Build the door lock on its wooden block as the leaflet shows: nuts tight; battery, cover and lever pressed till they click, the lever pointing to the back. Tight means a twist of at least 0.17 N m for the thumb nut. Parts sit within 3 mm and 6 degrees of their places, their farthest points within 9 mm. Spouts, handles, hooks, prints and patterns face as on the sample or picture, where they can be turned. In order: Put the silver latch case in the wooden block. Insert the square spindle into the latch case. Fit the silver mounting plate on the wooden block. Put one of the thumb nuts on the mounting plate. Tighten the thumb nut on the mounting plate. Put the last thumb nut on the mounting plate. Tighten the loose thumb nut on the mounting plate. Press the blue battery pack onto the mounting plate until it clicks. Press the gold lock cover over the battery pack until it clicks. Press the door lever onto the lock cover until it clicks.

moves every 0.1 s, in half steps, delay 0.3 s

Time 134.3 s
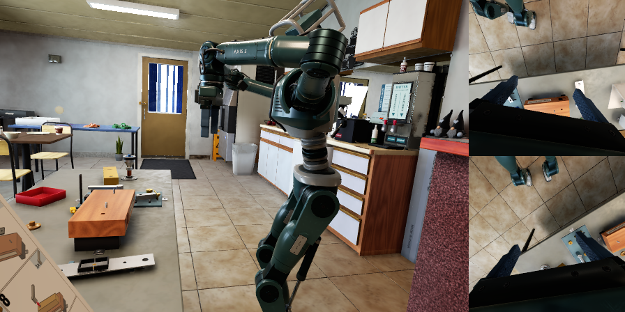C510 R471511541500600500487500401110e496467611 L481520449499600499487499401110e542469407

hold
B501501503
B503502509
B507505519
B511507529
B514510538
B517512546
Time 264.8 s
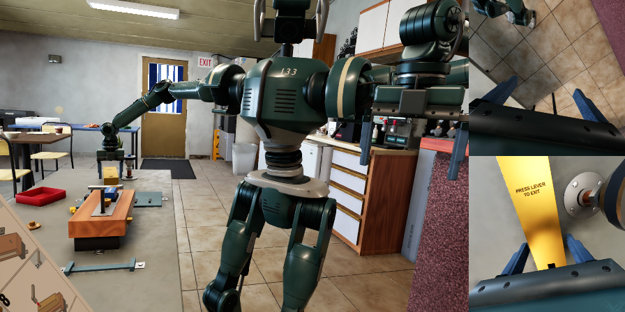C510 R364588556500600499590500543073e425488556 L567520359500600499579499438110e635470390

R501500498500500500460
R500500500500500500460
R500500500500500500460
R500500500500500500490
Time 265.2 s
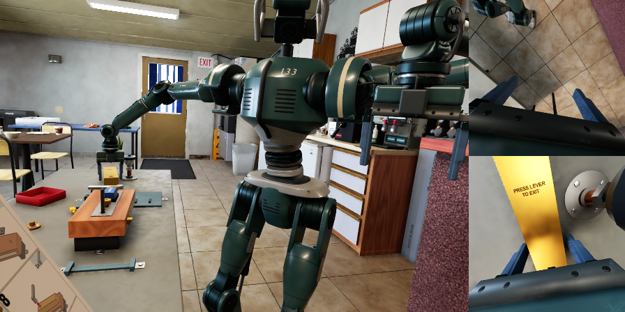C510 R364589556500600499590500543069e424489556 L567520359500600499579499438110e635470390

R500500500500500500490
R500500500500500500490
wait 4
R500478500
R501458498
R506446487
R512444470500502500500
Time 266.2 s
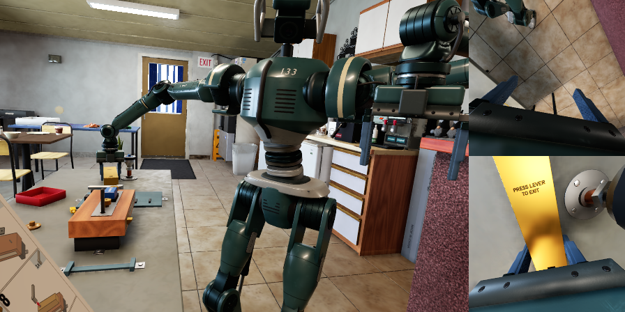C510 R364589556500600499590500543057e424489556 L567520359500600499579499438110e635470390

R520452454
R525464441500502500500e519488524
R532472424500504500500e517494518
R537472411500504500500
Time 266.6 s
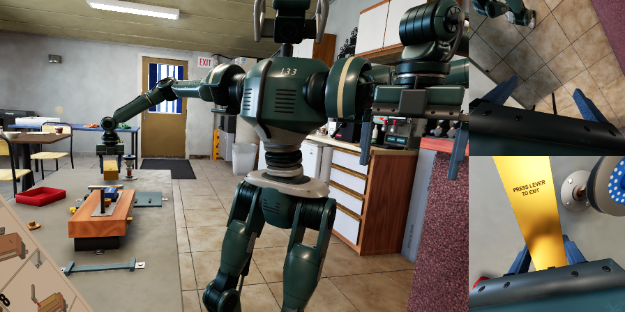C510 R365579553500600499591500542057e429484561 L567520359500600499579499438110e635470390

R541470406500504500500
R542470402500504500500
R544470403498506499500
R543470400498506499500
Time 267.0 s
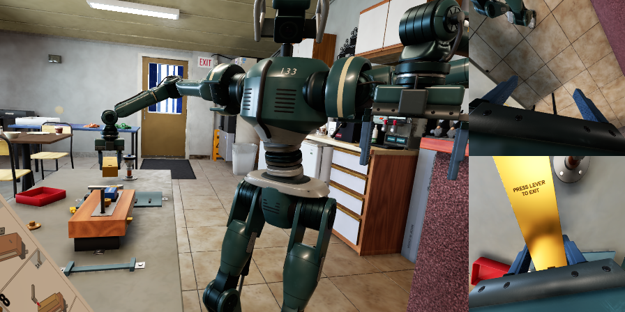C510 R372572537500600500592500540057e432482565 L567520359500600499579499439110e635470390

R542472402500504500500
R542472402500504500500
R542470402500504500500
R542470402500504500500
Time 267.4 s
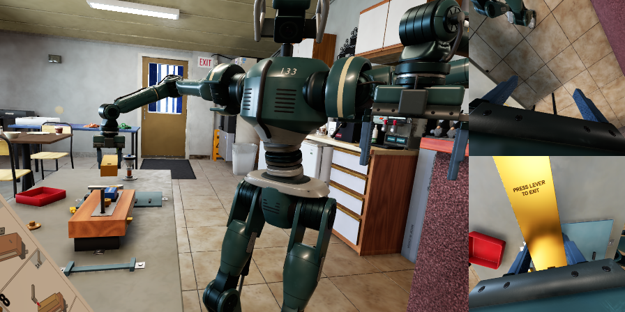C510 R381566516500600499593500536057e432482564 L567520359500600499579499438110e635470390

R543470400500504500500
R541470404500504500500
R542470402500504500500
R542470402500506500500
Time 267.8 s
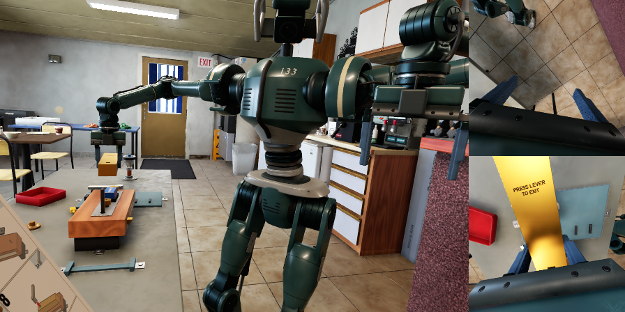C510 R389560495500600499594501534057e426485558 L567520359500600499579499438110e635470390

R543470400
R542470402500504500500e467510423
R542470402501504498500e470504416
R541468404500504500500e475500413
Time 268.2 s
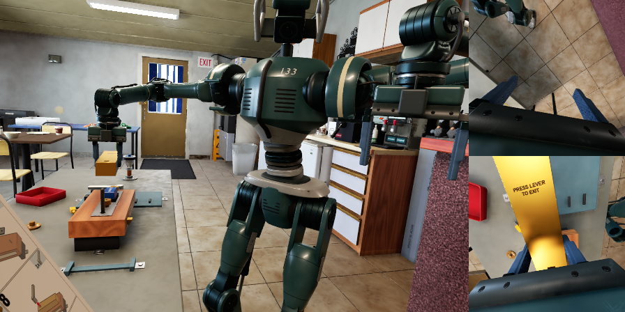C510 R398553474499600499595501530057e418489546 L567520359500600499579499438110e635470390

R541472404500504500500e480502409
R541476404500504500500
R539494412500504500500
R532516424500504500500
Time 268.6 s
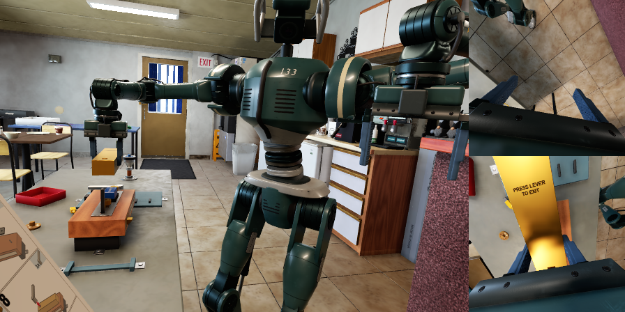C510 R407547453500600499596500527057e412490528 L567520359500600499579499438110e635470390

R519540458
R507556486
R500554500
R499542502
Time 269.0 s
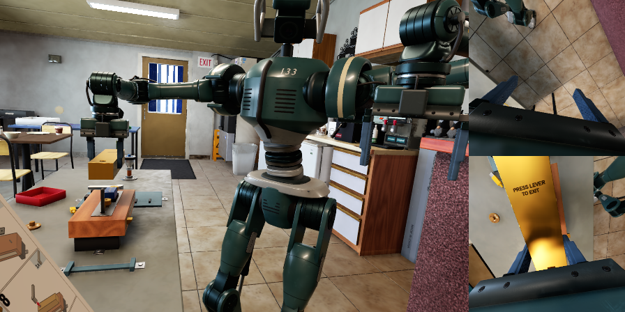C510 R415546434500600500597500524057e410492509 L567520359500600499579499439110e635470390

R499522502
hold
hold
hold
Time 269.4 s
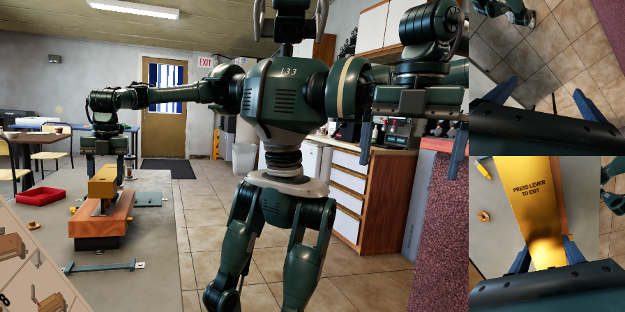C510 R415557432500600499597500524057e410497507 L567520359500600499579499438110e635470390

R500506500502500501500
R500516500
R500522500
R500522500502500501500
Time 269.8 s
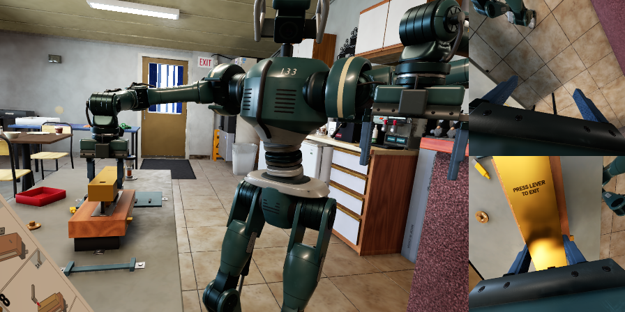C510 R415558432500600499597500524057e410497508 L567520359500600499579499438110e635470390

R500524500
R502522501
R502518501
R500514500
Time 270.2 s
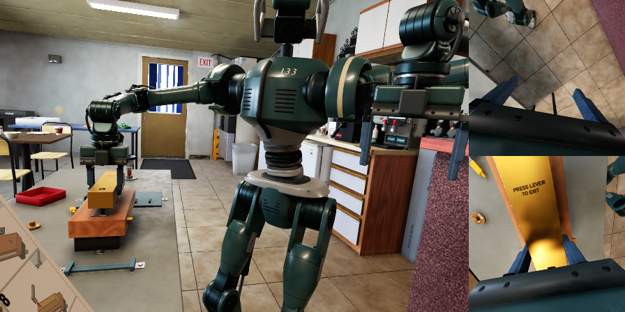C510 R415563432500600500597500524057e411499507 L567520359500600499579499438110e635470390

R500512500
R500510500
hold
hold
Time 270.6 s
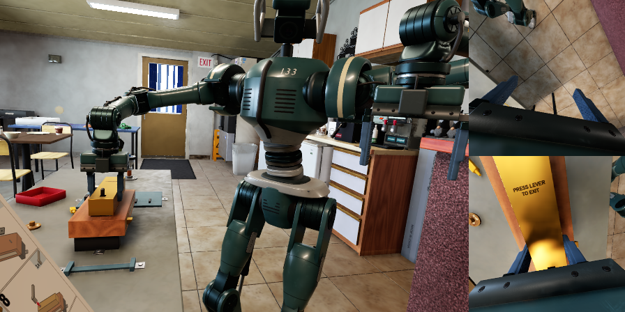C510 R415567432500600500597500524057e411501506 L567520359500600499579499438110e635470390

hold
R500508500
R499514502
R499520502
R501524503
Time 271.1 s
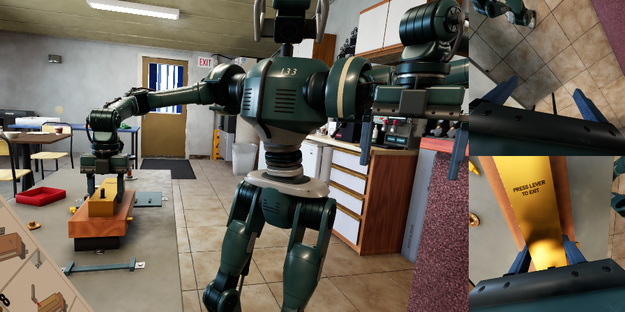C510 R415568432500600500597500524057e411501506 L567520359500600499579499438110e635470390

hold
R501526503
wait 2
R501518503
R502512501
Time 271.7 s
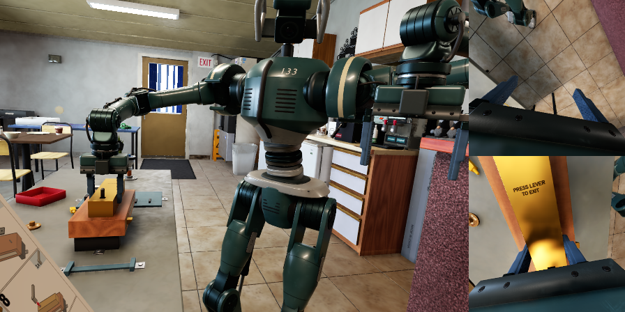C510 R415568432500600500597500524057e411501506 L567520359500600499579499438110e635470390

R502504501
R502500501e498490499
R502498501
hold
hold
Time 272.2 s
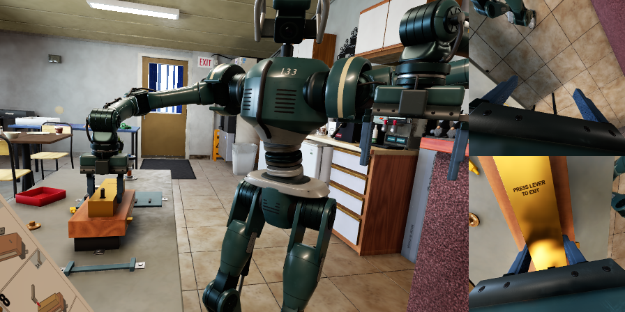C510 R415568432500600500597500524057e411502506 L567520359500600499579499438110e635470390

R502500501500500500514
hold
hold
hold
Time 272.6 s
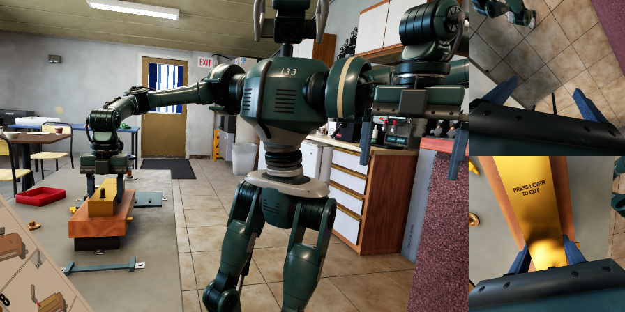C510 R415568432500600500597500524057e411500506 L567520359500600499579499439110e635470390

hold
hold
R498488499
R498470499
R498452506500498500500
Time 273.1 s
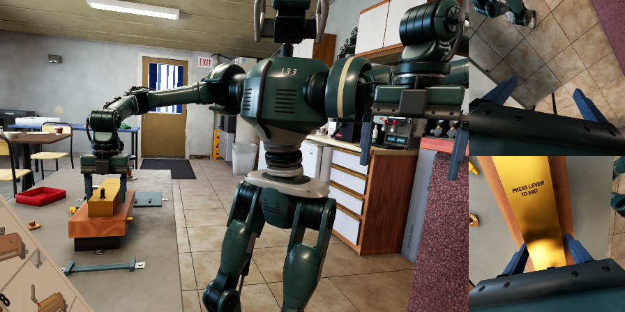C510 R416568432500600500597500524071e411500506 L567520359500600499579499438110e635470390

R496440518500492500500
R490446535500480500500
R484468554500470500500
R478488571503460499490
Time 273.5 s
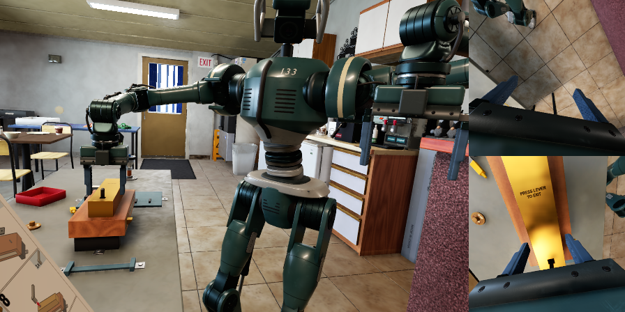C510 R415561433500600500597500525071e411498507 L567520359500600499579499438110e635470390

R473498584501454498500
R472502594501448498500
R470502600500446500500
R471502598500446500500
